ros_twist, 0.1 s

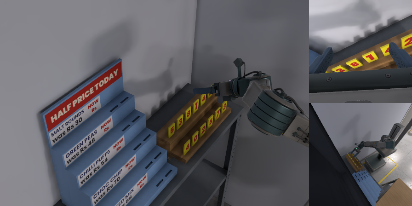R 665 -9 190, 87 14 -47, -5 -93 -37, 110. Camera 1 970 1121, 52 -55 -65, -72 -69 0

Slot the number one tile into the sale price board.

twist: {linear: {x: -0.017, y: 0.017, z: -0.029}, angular: {x: -0.79, y: 0.19, z: 0.42}}
gripper: {position: 0.110}
